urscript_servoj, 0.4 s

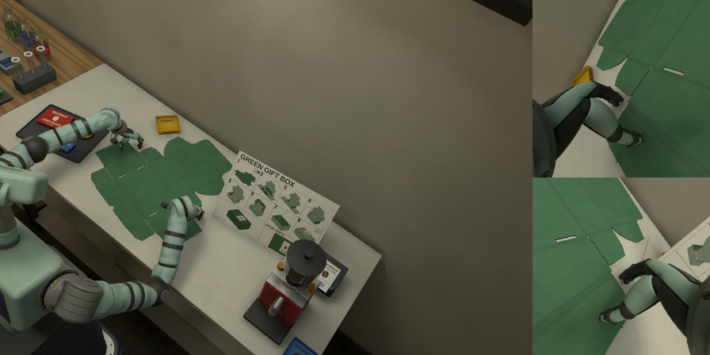R joints 45 21 -10 94 58 -120 64, 582 -195 877, -14 0 -99, 99 -2 -14, 66, tips 13 0 105, 18 79 105, 4 78 105. L joints 70 37 -36 50 84 -79 14, 687 236 877, -13 6 -99, -90 42 14, 66, tips 13 0 104, 18 -79 105, 3 -78 105. Torso joints 224. Base. Camera -137 -731 2316, 59 24 -77, 57 -80 19
servoj([0.7931, 0.3619, -0.1659, 1.6325, 1.0152, -2.0864, 1.1140]) # right
rq_move(47) # right
set_thumb([0.013, 0.000, 0.105]) # right
set_index([0.018, 0.079, 0.105]) # right
set_middle([0.004, 0.078, 0.105]) # right
servoj([1.2147, 0.6383, -0.6343, 0.8731, 1.4637, -1.3764, 0.2492]) # left
rq_move(48) # left
set_thumb([0.013, 0.000, 0.104]) # left
set_index([0.018, -0.079, 0.105]) # left
set_middle([0.003, -0.078, 0.105]) # left
set_torso([0.224])
set_base([0.000, 0.000, 0.0000])

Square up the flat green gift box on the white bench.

servoj([0.7929, 0.3621, -0.1717, 1.6163, 1.0059, -2.0672, 1.1041]) # right
rq_move(46) # right
set_middle([0.003, 0.078, 0.105]) # right
servoj([1.2151, 0.6295, -0.6351, 0.8514, 1.4598, -1.3654, 0.2330]) # left
rq_move(47) # left
set_index([0.018, -0.079, 0.106]) # left
set_middle([0.004, -0.078, 0.105]) # left
